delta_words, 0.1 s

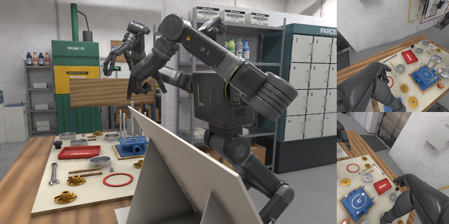R -203 -1 1042, 6 100 -5, -76 1 -65, 96, tips 15 -12 123, 21 106 124, 4 106 125, -13 107 122, -28 104 102. L -70 63 761, 6 88 47, 97 -17 19, 72, tips 15 12 123, 15 -105 124, 6 -44 82, -10 -40 79, -22 -40 84. Base. Camera 343, 0 16 99, 100 -1 0

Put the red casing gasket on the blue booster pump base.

R right 0t500500500i500500500m500500500r500500500l500500500 L right 0 open 1t500500500i499499500m501500493r500500488l500501478 B500500500
